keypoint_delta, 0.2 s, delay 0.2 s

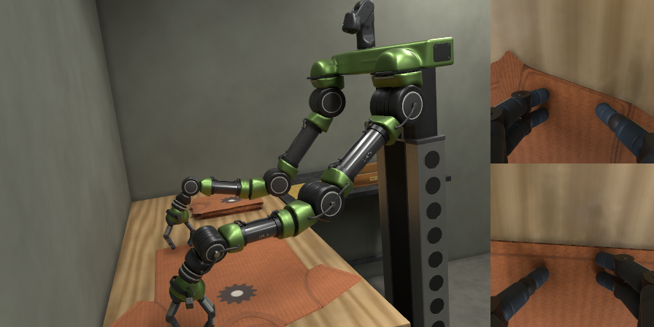R -328 624 1608, 0 100 0, 94 0 35, 50, tips 0 -34 145, 12 33 147, -12 33 147. L -208 625 1002, 0 100 0, -99 0 -10, 49, tips 0 34 145, 12 -32 147, -12 -32 147. Base. Camera 646, -2 20 98, 99 12 0

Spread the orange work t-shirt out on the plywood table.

R500508499496499498504499501t500500500i500500500m500500500 L500507499495500500504500501t500500500i500500500m500500500
